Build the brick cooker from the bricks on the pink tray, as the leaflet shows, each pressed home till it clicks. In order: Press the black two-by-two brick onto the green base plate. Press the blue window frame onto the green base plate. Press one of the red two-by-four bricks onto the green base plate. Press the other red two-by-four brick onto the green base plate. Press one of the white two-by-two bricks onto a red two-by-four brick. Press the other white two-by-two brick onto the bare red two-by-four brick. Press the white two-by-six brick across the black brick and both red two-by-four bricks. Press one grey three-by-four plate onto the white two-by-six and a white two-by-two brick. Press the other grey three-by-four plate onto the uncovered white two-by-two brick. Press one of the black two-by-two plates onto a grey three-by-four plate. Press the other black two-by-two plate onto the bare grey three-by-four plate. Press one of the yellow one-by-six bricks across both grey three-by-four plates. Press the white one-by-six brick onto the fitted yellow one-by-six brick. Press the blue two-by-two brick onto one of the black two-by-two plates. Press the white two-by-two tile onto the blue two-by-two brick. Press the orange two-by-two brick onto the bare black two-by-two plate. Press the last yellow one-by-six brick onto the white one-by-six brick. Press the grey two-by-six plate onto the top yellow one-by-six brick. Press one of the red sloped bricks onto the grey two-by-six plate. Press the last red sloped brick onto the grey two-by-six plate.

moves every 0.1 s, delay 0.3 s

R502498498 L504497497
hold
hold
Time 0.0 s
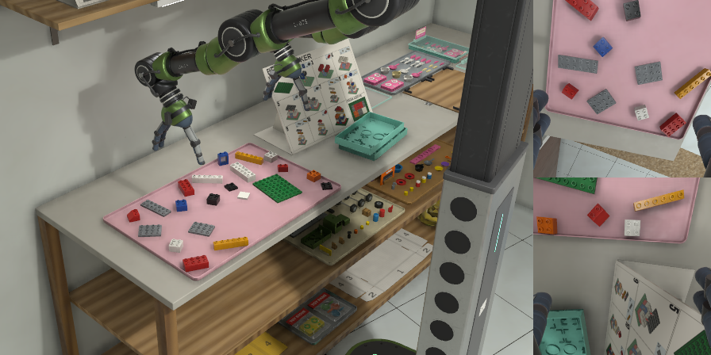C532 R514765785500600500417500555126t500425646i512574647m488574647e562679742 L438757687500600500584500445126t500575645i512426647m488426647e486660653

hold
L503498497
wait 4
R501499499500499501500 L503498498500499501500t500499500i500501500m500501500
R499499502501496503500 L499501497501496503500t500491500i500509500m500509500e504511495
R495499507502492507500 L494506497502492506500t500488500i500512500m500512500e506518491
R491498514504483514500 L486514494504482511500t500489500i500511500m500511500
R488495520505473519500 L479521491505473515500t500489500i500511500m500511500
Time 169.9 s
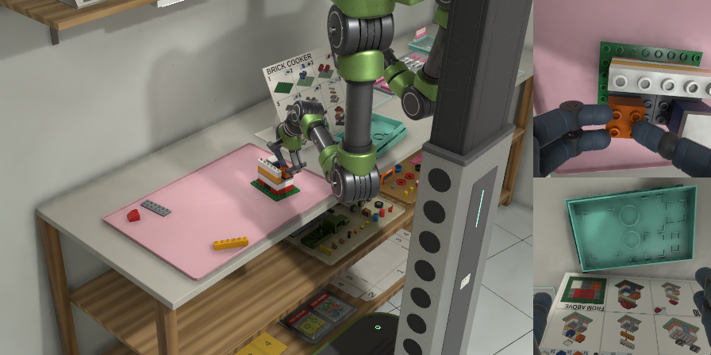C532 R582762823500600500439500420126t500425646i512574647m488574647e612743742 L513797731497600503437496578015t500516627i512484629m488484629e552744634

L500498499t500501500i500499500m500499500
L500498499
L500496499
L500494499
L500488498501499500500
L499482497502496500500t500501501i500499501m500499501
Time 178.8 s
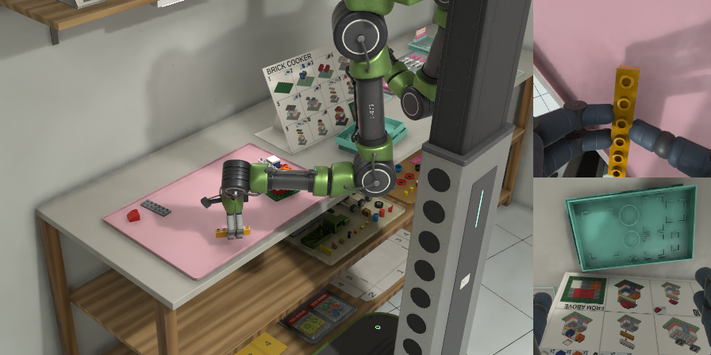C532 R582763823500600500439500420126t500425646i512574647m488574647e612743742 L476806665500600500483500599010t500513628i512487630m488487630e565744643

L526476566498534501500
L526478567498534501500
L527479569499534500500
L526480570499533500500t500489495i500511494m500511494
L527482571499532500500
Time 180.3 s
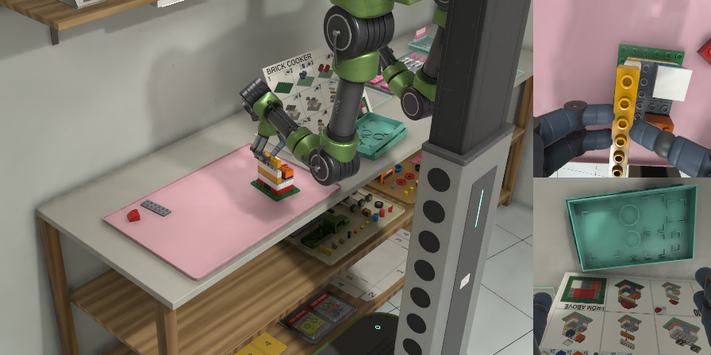C532 R582763823500600500439500420126t500425646i512574647m488574647e612743742 L500788731493600494577509564010t500514629i512487630m488487630e541744654

L500503499501501499500
L500506499502502498500
L500507499502502498500
L501507499
L500504499
L500502500
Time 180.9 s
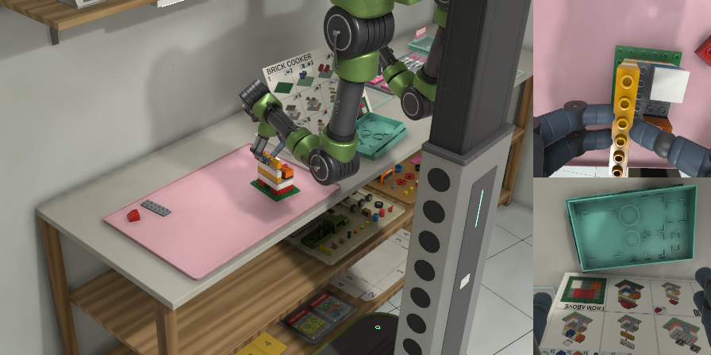C532 R582763823500600500439500420126t500425646i512574647m488574647e612743742 L500789732494600496578507563010t500514629i512487630m488487630e541744654

L499501499
L499501498
L500501497
L502501497
L503501498
L503501500
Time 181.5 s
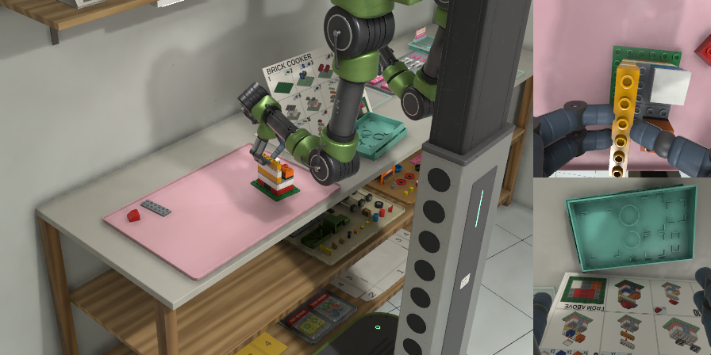C532 R582763823500600500439500420126t500425646i512574647m488574647e612743742 L500791732495600497578506562010t500514629i512487630m488487630e541744654

L502501500
L500502499
L500505499
L500509498
L500513498
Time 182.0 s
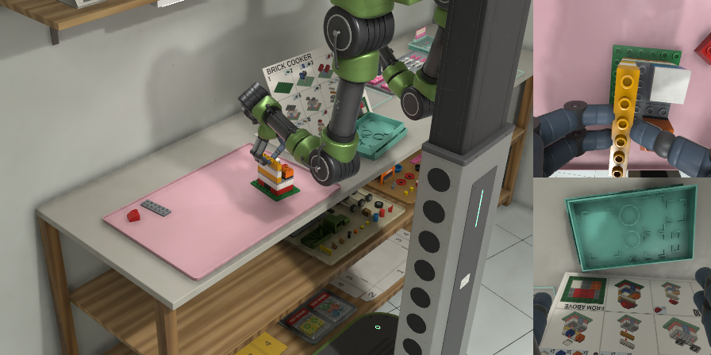C532 R582763823500600500439500420126t500425646i512574647m488574647e612743742 L500791732495600497578506562010t500514629i512487630m488487630e541744654

L500516497
L501518497t500488493i500510496m500510496
L501520497
hold
hold
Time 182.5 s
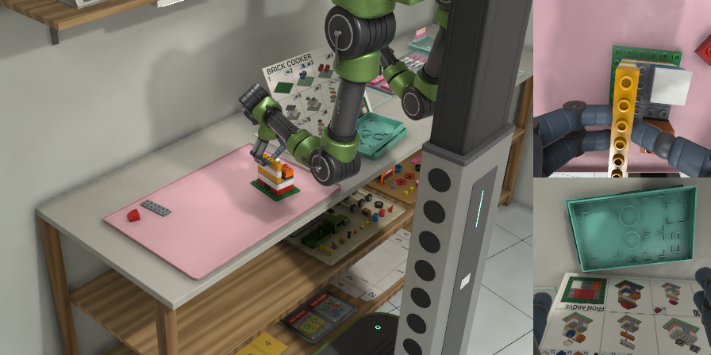C532 R582762823500600500439500420126t500425646i512574647m488574647e612743742 L500792732494600497578506562010t500513627i512487629m488487629e541744654

hold
hold
L500504497
L499498498
L499496498
L500494498
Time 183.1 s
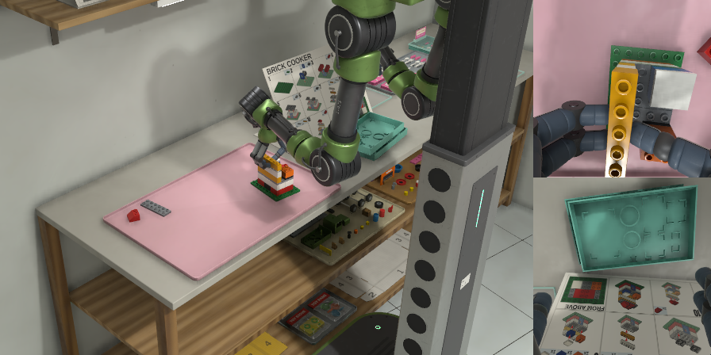C532 R582763823500600500439500420126t500425646i512574647m488574647e612743742 L500794732494600497578506562009t500512625i512486629m488486629e541744654

L500494498
L501493499
hold
hold
hold
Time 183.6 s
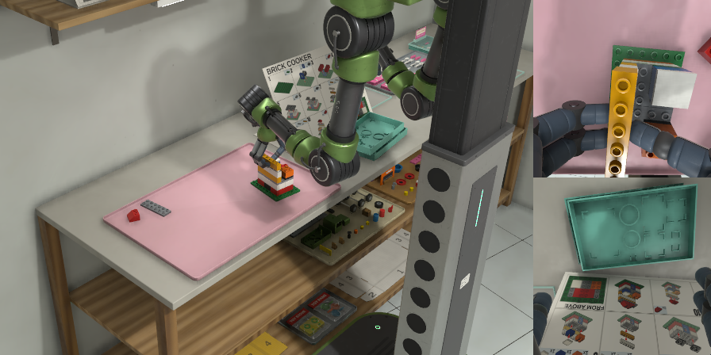C532 R582763823500600500439500420126t500425646i512574647m488574647e612743742 L500792732495600497578506562010t500512627i512485631m488486631e541744654

hold
L501500499497500499500
L502501499494500498500
L502502499
L501504499
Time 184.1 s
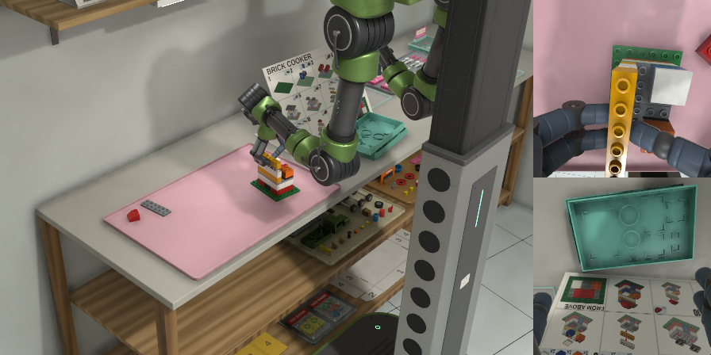C532 R582763823500600500439500420126t500425646i512574647m488574647e612743742 L500791732495600497578506562010t500512627i512485631m488485631e541744654

L500503500
L500502501
L499501499
L499500497
L501500496
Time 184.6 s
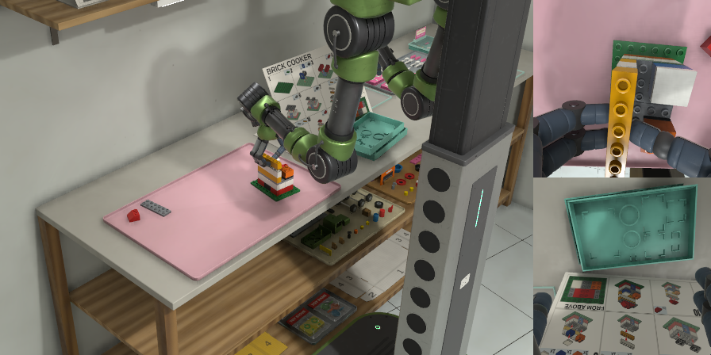C532 R582763823500600500439500420126t500425646i512574647m488574647e612743742 L500792732497600491578508562010t500512627i512485631m488485631e539744656

L503500497
L504500499
L503500501
L501500501
L499501500
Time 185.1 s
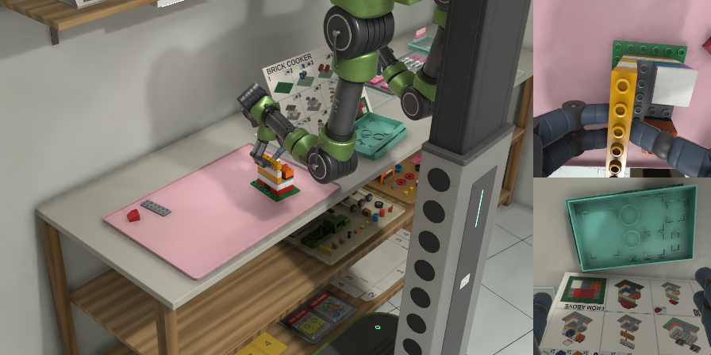C532 R582763823500600500439500420126t500425646i512574647m488574647e612743742 L500793731497600491578508562010t500512627i512485631m488486631e540744656

L499504499
L499507498
L500510498
L501513498
L501515497i500512494m500512493
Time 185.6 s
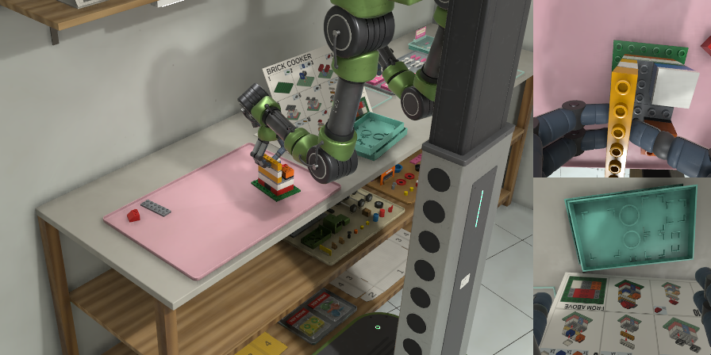C532 R582763823500600500439500420126t500425646i512574647m488574647e612743742 L501793732496600491578508562010t500512627i512486631m488485631e540744656

L501515497
L500514497
L500513497499500499500
hold
hold
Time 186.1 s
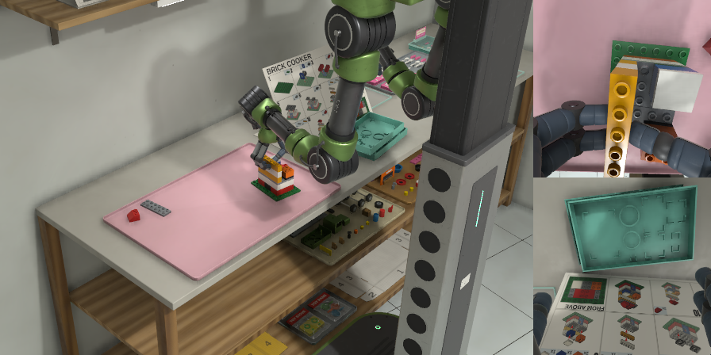C532 R582762823500600500439500420126t500425646i512574647m488574647e612743742 L501795732496600492578508562009t500511625i512485629m488485629e540744656

hold
L500505498t500495498i500506498m500506498
L500498499t500499500i500501500m500501500
L499497499t500501500i500499500m500499500
Lt500502500i500498500m500498500
L500496498t500503500i500498500m500498500
L501494498t500502500
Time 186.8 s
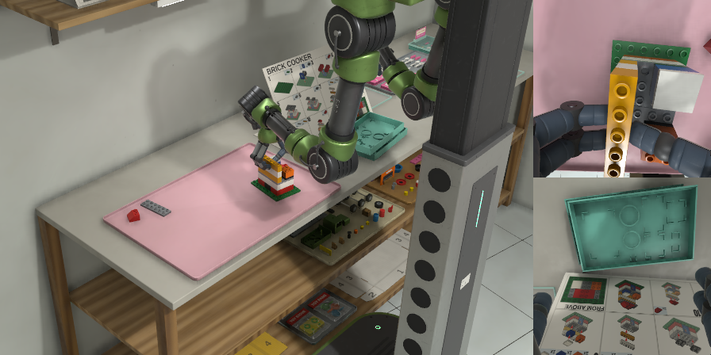C532 R582763823500600500439500420126t500425646i512574647m488574647e612743742 L501795732496600491578508562011t500512625i512484629m488484629e539744656

L501487498
L499479499t500501500m500499500
L492465497500499500500t500503502i500499500
L482454494500498499500t500505504i500499501m500499501
L463456487501495499500t500502503i500501500m500501500
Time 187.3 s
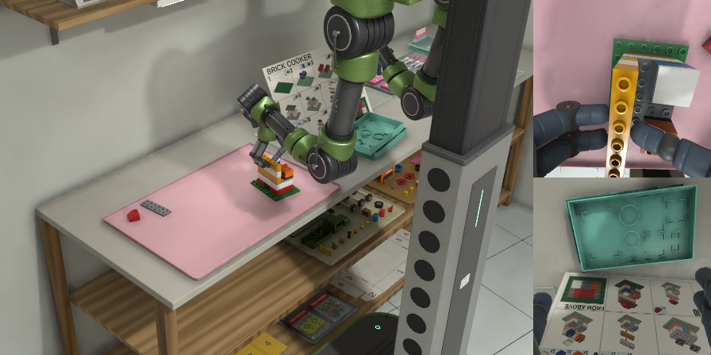C532 R582762823500600500439500420126t500425646i512574647m488574647e612743742 L501792731497600491578508562016t500515625i512482629m488482630e539744656

L446466481502492499500t500503503i500499501m500499501
L432481477502490499500t500499500i500501500m500501500
L426492474502489499500t500500501i500500501
L423500474502490499500
L423505473502491499500
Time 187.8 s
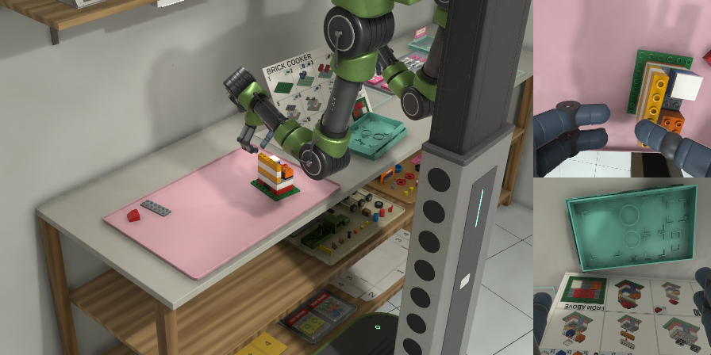C532 R582763823500600500439500420126t500425646i512574647m488574647e612743742 L489778728498600493575506566021t500519629i512482630m488481630e535743659

L423509473503492499500
L423512473503493500500
L424515474503494500500
L424517474503496501500
L425520474503496501500
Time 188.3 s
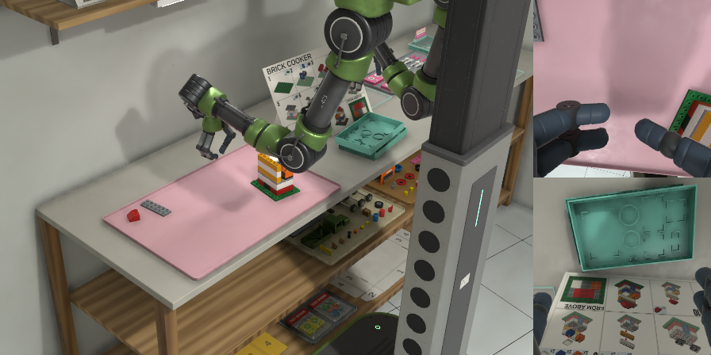C532 R582763823500600500439500420126t500425646i512574647m488574647e612743742 L459779718502600496566502575020t500519630i512482631m488482630e521739662

L427522475503497501500
L435523477502497501500
L445522481502498501500
L462520486
L476516491501499501500
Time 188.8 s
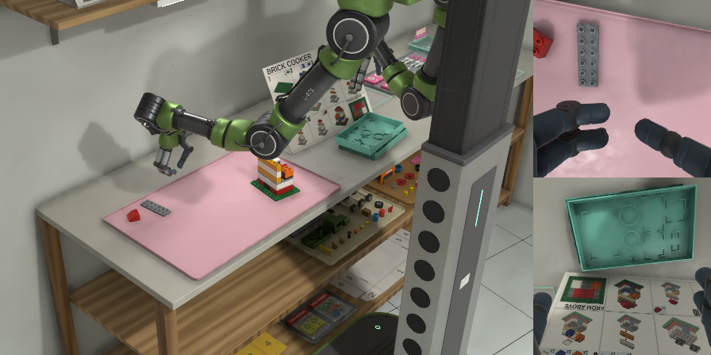C532 R582763823500600500439500420126t500425646i512574647m488574647e612743742 L429787708502600500561499579020t500519630i512482631m488482630e501730663

L489510495
hold
hold
hold
hold
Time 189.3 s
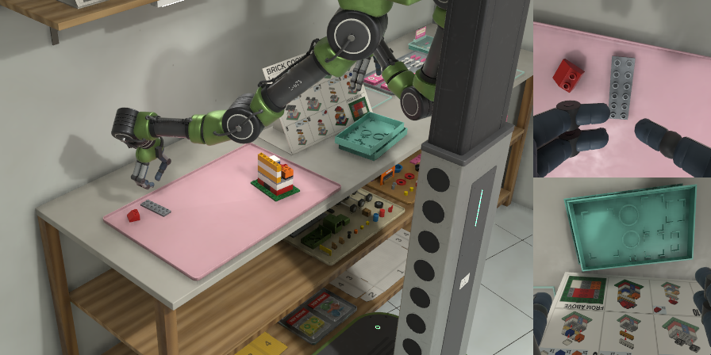C532 R582762823500600500439500420126t500425646i512574647m488574647e612743742 L416793704502600502560498580020t500519630i512482631m488482630e486718664

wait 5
R501502500 L502501500
R501508500e499509501 L502507500e500509501
R501518499e499518501 L502517500e500518501
R501527499e500526500 L501526499e499525501
R501532499e500529500 L501532499e498526501
R501533500e500529500 L500532499e497526501
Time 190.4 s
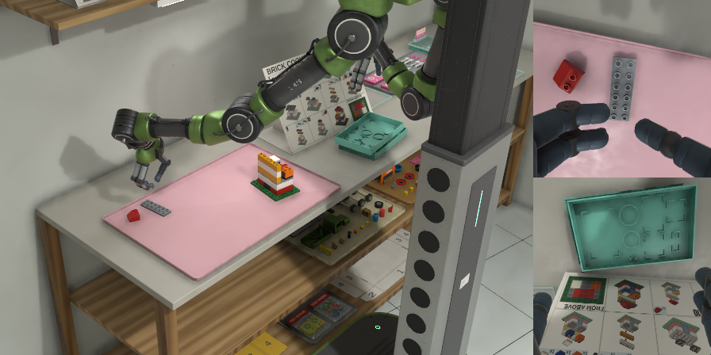C532 R582763823500600500439500420126t500425646i512574647m488574647e612743742 L416794704501600502560498580020t500519630i512482631m488482630e485718664

R501529500e499529501 L501528500e499528501
R501520500e498525503 L501519500e500526500
hold
hold
hold
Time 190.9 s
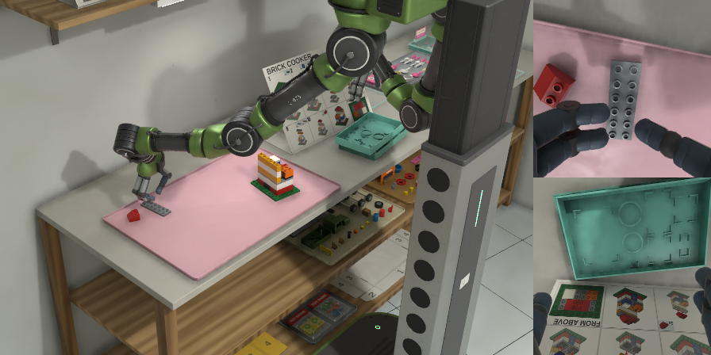C532 R582775823500600500439500420126t500425646i512574647m488574647e613754742 L416806704501600502560498580020t500519630i512482631m488482630e485729664

hold
L501505498
L501509498
L501512497
L501513498500500501500
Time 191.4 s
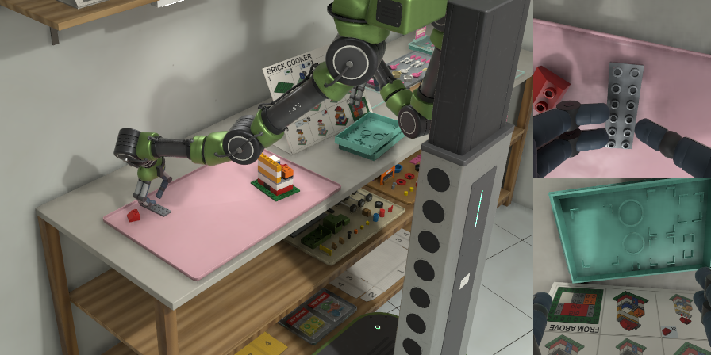C532 R582777823500600500439500420126t500425646i512574647m488574647e612758742 L416809704501600502560498580020t500519630i512482631m488482630e486734663

R501500499 L502510499
L501508499
hold
hold
hold
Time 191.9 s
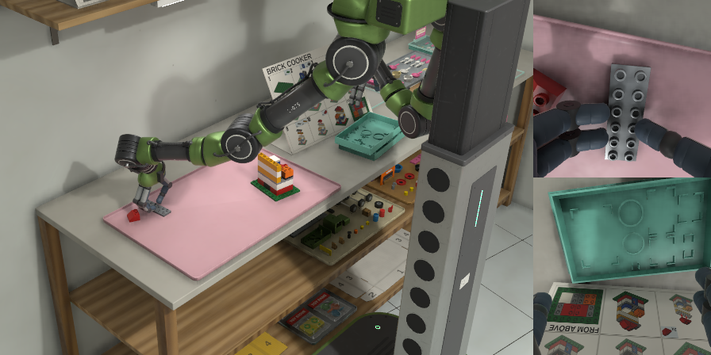C532 R582777823500600500439500420126t500425646i512574647m488574647e612758742 L416813703501600501560498580020t500519630i512482631m488482630e485733664

hold
Lt500495500i500505500m500504501
hold
Lt500495500i500505500m500505500
Lt500499500i500501500m500501500
Lt500497498i500503498m500503498
Lt500493496i500505497m500505497
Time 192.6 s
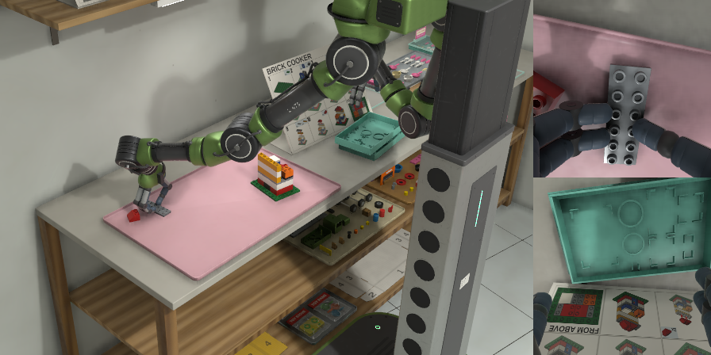C532 R582778823500600500439500420126t500425646i512574647m488574647e612758742 L416814703501600502560498580016t500517629i512484631m488484631e484732664

Lt500491494i500507496m500507496
L502500500
Lt500491495
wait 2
L502491500
L506482501
L521470507500501500500
L539464513
L559463519500502500500
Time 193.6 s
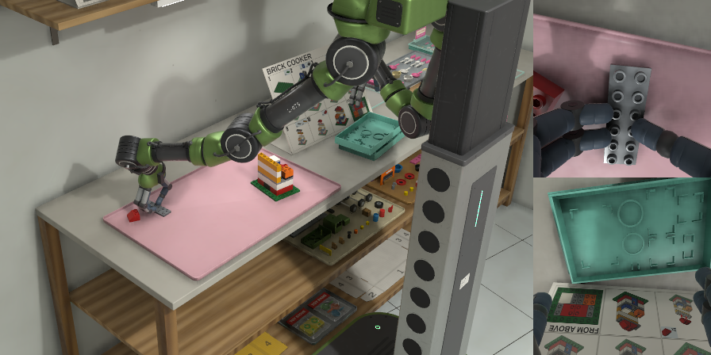C532 R582778823500600500439500420126t500425646i512574647m488574647e612758742 L416814703501600501560498580015t500516629i512485631m488484631e485733664

L572463522500502500500
L579466525500503500500
L582468526500503500500
L583470527500504499500
L583472527500505499500
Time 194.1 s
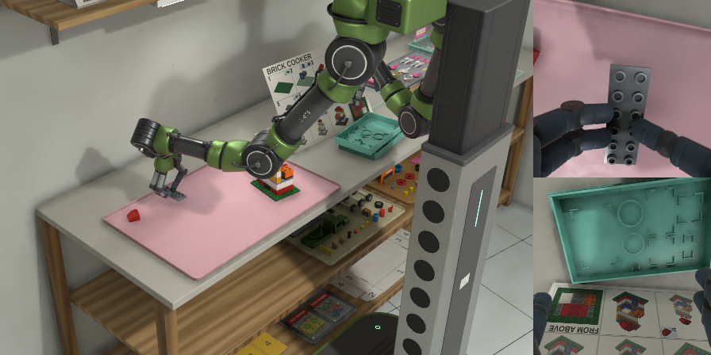C532 R582777823500600500439500420126t500425646i512574647m488574647e612758742 L431802708500600502561499579015t500516629i512485631m488484631e501745662

L584474527500506499500
L584475527500507499500
L584477527500508499500
L583479526500510499500
L576484524500510499500
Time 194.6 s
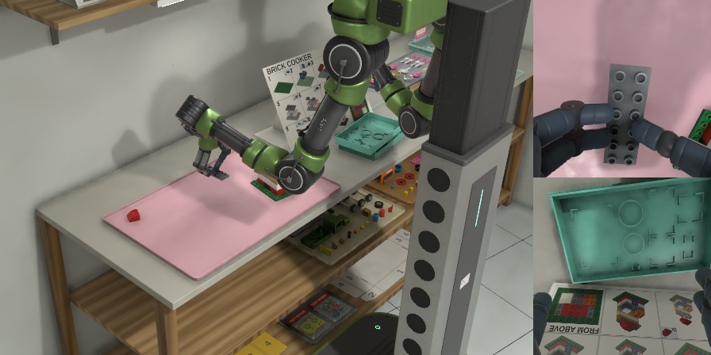C532 R582778823500600500439500420126t500425646i512574647m488574647e612758742 L462790719500600501565499576015t500516629i512485631m488484631e522755661

L567489521501510499500
L551496516501508499500
L535501510501506499500
L520503505500504500500
hold
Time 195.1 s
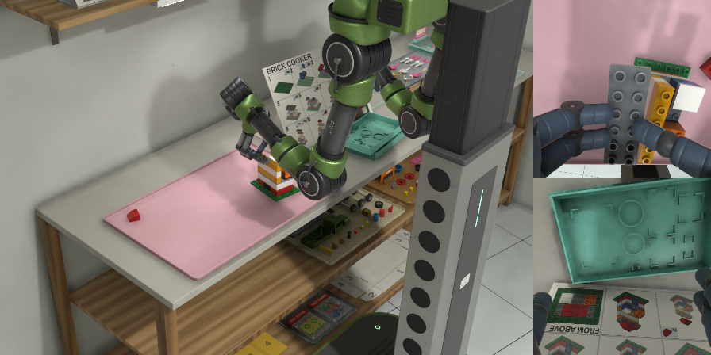C532 R582778823500600500439500420126t500425646i512574647m488574647e612758742 L492783730500600501574499567015t500516629i512485631m488484631e535758659

hold
L501500500
L501500500501500499500
hold
hold
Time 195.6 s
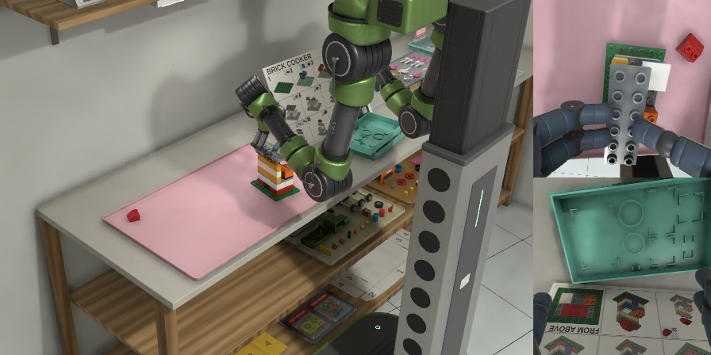C532 R582778823500600500439500420126t500425646i512574647m488574647e612758742 L501783733500600501578499563015t500516629i512485631m488484631e538759658

L500499499500500500500
L500500498
L499502498500501500500
L499506498501501499500
L499507498
L499507498501501500500
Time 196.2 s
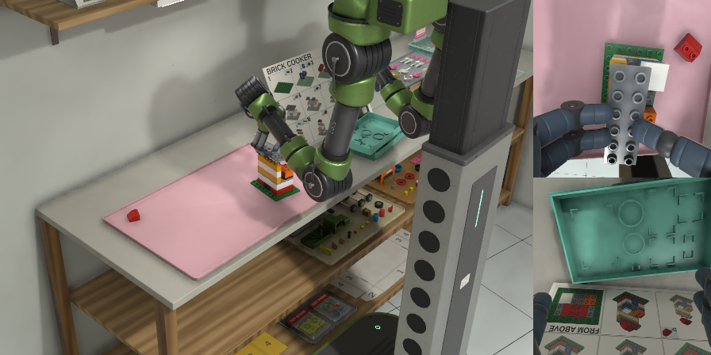C532 R582778823500600500439500420126t500425646i512574647m488574647e612758742 L502783733501600502578498563015t500516629i512485631m488484631e537759658

L499504499
L499503500
L499501500
L499500498
L501500497
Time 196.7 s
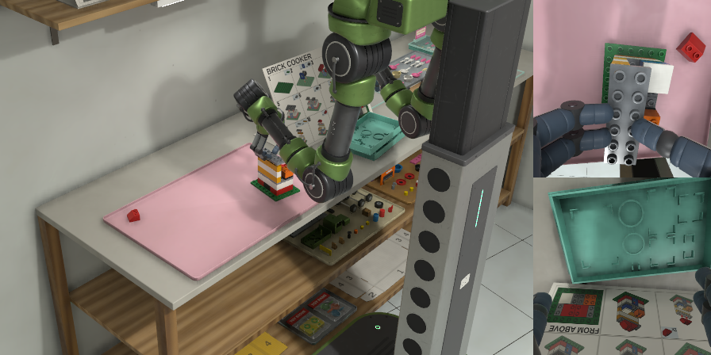C532 R582778823500600500439500420126t500425646i512574647m488574647e612758742 L501786732502600502578497562015t500516629i512485631m488485631e538759657

L502500497
L503500499
L503500500
L502501500
L500501500
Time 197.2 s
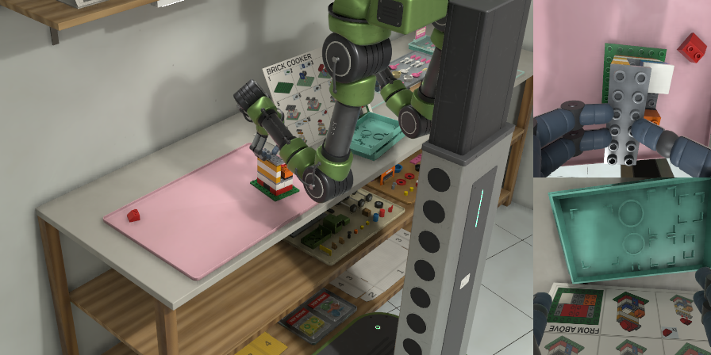C532 R582778823500600500439500420126t500425646i512574647m488574647e612758742 L501786732501600502579497562015t500516630i512485631m488485631e538759657

L499503499501500499500
L499505499501500498500
L499508499502500497500
L500510498503500496500
L500512498503500496500t500490494i500505499m500505499
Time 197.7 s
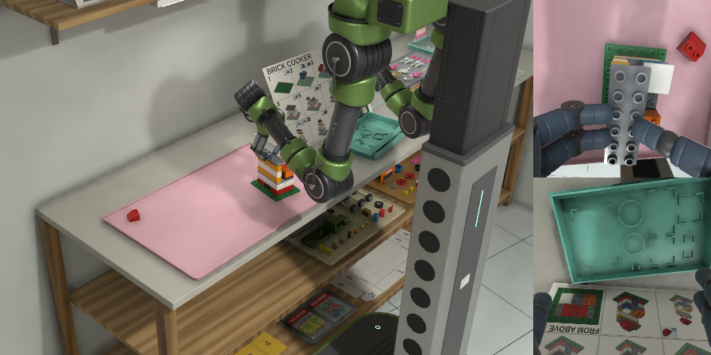C532 R582778823500600500439500420126t500425646i512574647m488574647e612758742 L501786732502600503579497562015t500516630i512485630m488485630e538759657

L500512498503500496500
L500513498503500496500i500506499m500505499
L500515498502500496500
hold
L500514498501500497500
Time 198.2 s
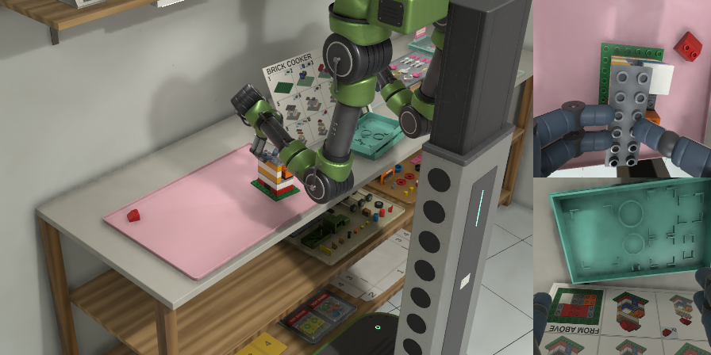C532 R582778823500600500439500420126t500425646i512574647m488574647e612758742 L501787732506600506578492561015t500517630i512486629m488486629e538759656

hold
hold
hold
hold
L501505499
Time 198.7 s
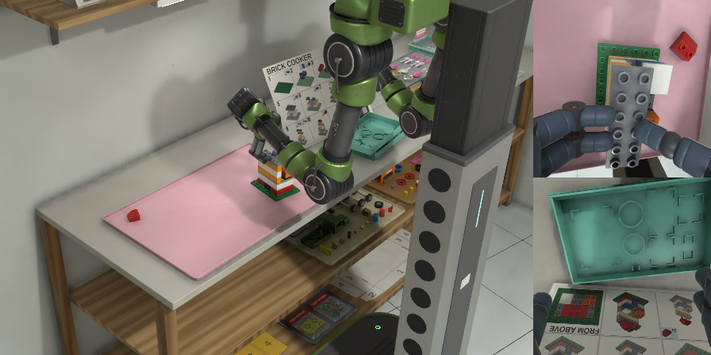C532 R582778823500600500439500420126t500425646i512574647m488574647e612758742 L501788732509599509578487561015t500518629i512487627m488487627e538759656

L501498500t500491497i500504501m500503501
L501497500t500497499i500501500m500501500
L501496500t500501500i500500499m500500499
L501492499t500502499i500499499m500499499
L501488499500500501500
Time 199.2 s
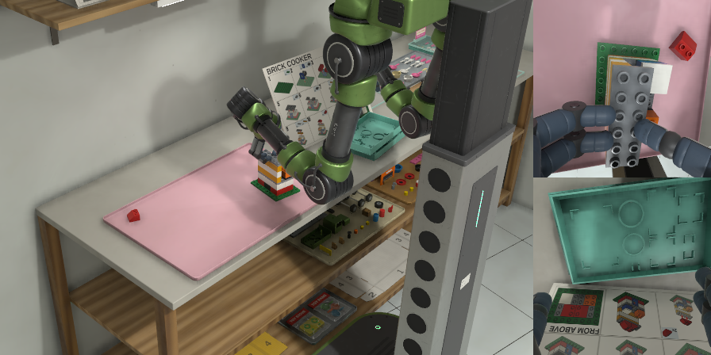C532 R582778823500600500439500420126t500425646i512574647m488574647e612758742 L501787732510599509578487561015t500518630i512486628m488486628e537759656

L500489497495500506500t500501500
L499493495491500511500i500497501m500498501
L499496496491500510500i500497502m500497502
L499498497i500496503m500496503
hold
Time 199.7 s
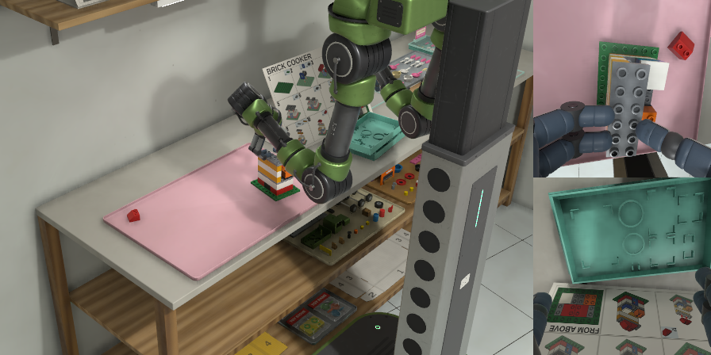C532 R582777823500600500439500420126t500425646i512574647m488574647e612758742 L501784732507600506578490561017t500520629i512485627m488485627e537759656

hold
hold
hold
hold
hold
L500500499
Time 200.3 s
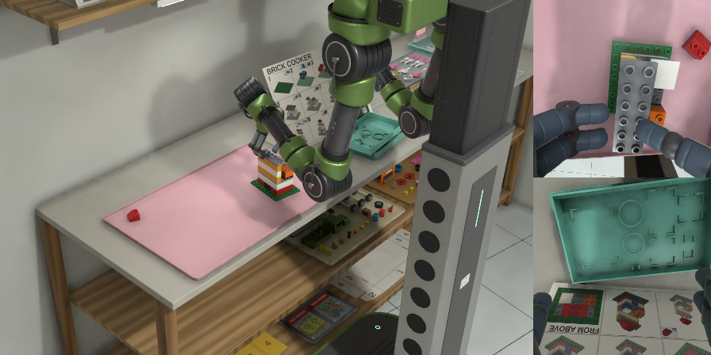C532 R582778823500600500439500420126t500425646i512574647m488574647e612758742 L500784731500600500579500562021t500520629i512481630m488482630e537759657

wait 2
Lt500495500i500505500m500505500
hold
Li500505500
Lt500495500i500505500m500505500
Lt500496500i500505500m500505500
Lt500496500i500505500
Lt500495500i500505500m500505500
Li500505500m500505500
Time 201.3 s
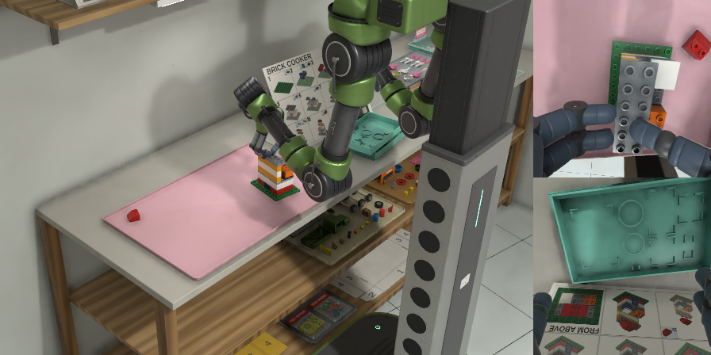C532 R582778823500600500439500420126t500425646i512574647m488574647e612758742 L500784731500600500579500562009t500514629i512487631m488487630e537759657

Lt500495500i500505500m500505500
Lt500499500i500501500m500501500
L500501499t500497499i500502499m500502499
L500504499t500494496i500505497m500504497
L500507499t500492495i500506497m500506497
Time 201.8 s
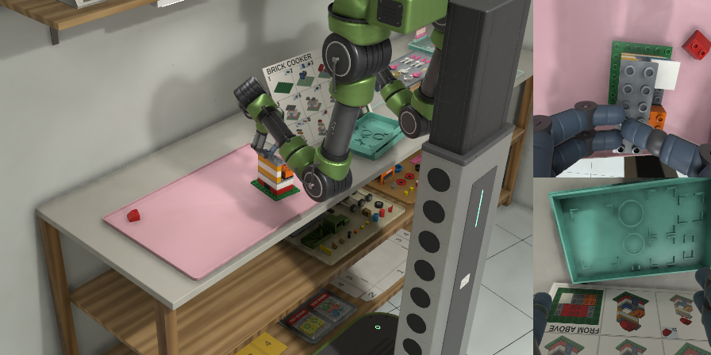C532 R582778823500600500439500420126t500425646i512574647m488574647e612758742 L500784731500600500579500562000t500507629i512494631m488494630e537759657

L501509498
L501510498t500498499i500502499m500502500
L501510498t500501501i500500501m500500501
L501510498t500500501i500501500m500501500
L501513498t500497499i500503499m500503499
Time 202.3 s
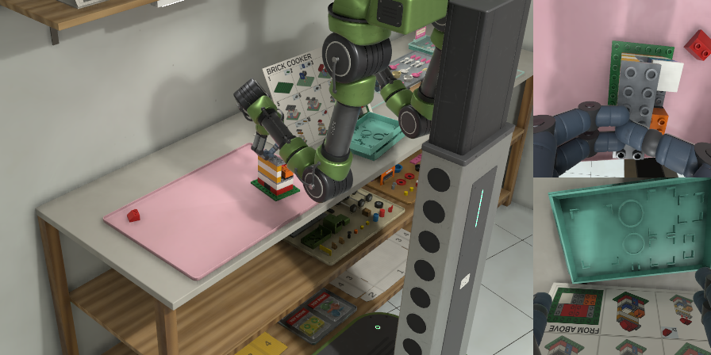C532 R582778823500600500439500420126t500425646i512574647m488574647e612758742 L500786731500600500579500562000t500504627i512497629m488497629e538759657

L501514498t500495498i500505498m500505498
L501515498
L501515497499500500500t500496499m500504499
hold
L502514498
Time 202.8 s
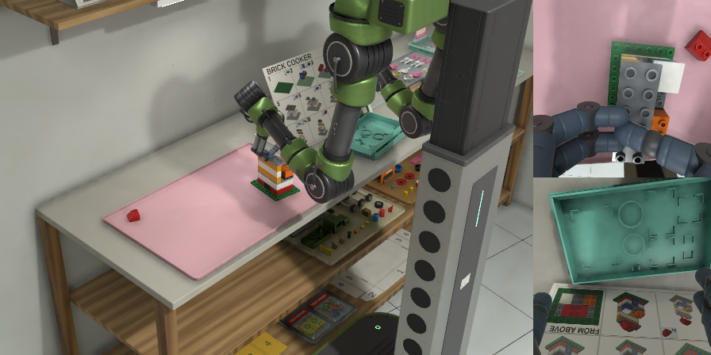C532 R582778823500600500439500420126t500425646i512574647m488574647e612758742 L500787731499600501579500562000t500503625i512496628m488497628e538759656

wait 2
L502506499
L501499500
L501495500
L501492500500500500500
L501487499502500501500
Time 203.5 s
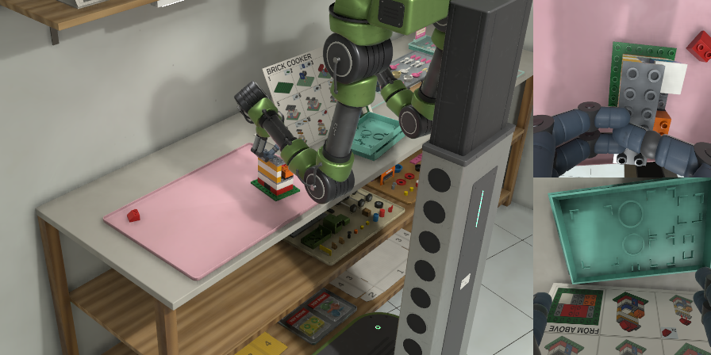C532 R582778823500600500439500420126t500425646i512574647m488574647e612758742 L500787731499600501579500562000t500502624i512497627m488497627e538759656

L503481501505501503500
L507477512508506504500t500496498i500504498
L512479527509513505500t500497498
L516489543506520504500t500503500i500497500m500496500
L519503554503524503500t500512501i500487501m500487501
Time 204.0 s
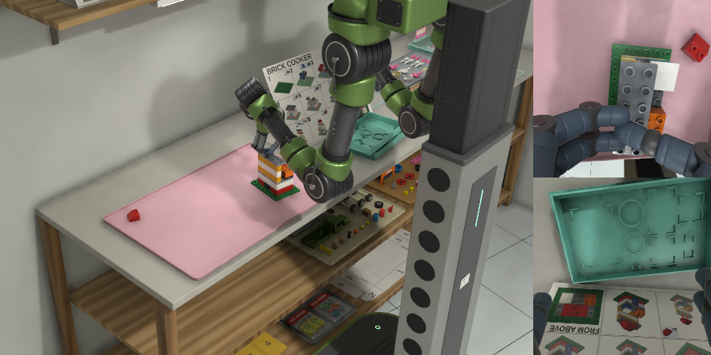C532 R582778823500600500439500420126t500425646i512574647m488574647e612758742 L500783731498600503579500561000t500503627i512497629m488497629e538759657

L520519557500526502500t500521502i500481501m500481501
L519532555499526501500i500478501m500479501
L517544547497525500500t500516502m500484501
L514552538494523498500
L510555526493519498500i500496500m500496500
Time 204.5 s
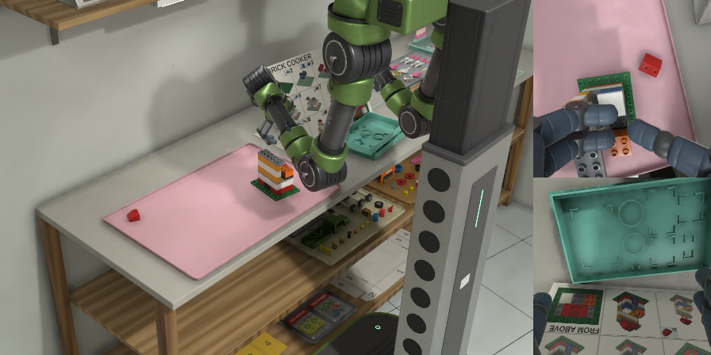C532 R582778823500600500439500420126t500425646i512574647m488574647e612758742 L506783749495599509593501538015t500517629i512485630m488484630e535757666

L506551516493514498500
L503541508495509498500
L501529502
hold
L500507499
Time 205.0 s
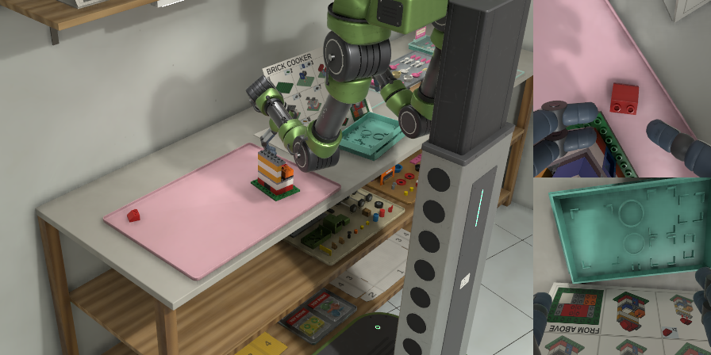C532 R582778823500600500439500420126t500425646i512574647m488574647e612758742 L511802762499600502599501511039t500529630i512472630m488472630e531751680

L500502499
hold
hold
hold
L501506499
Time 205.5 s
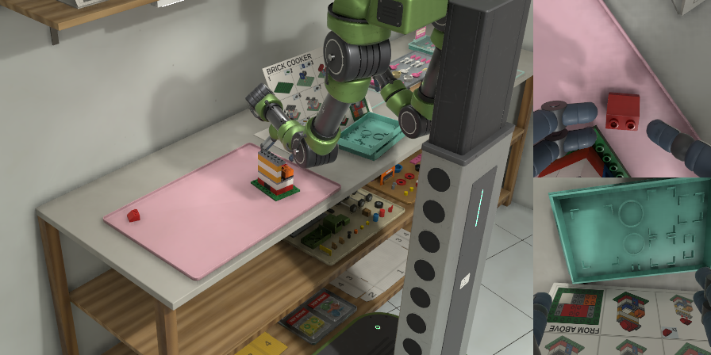C532 R582778823500600500439500420126t500425646i512574647m488574647e612758742 L511808763500600500600500509039t500529630i512472630m488472630e530750683

L501512498
L501517498
L501518498
L500515499
L500511499
hold
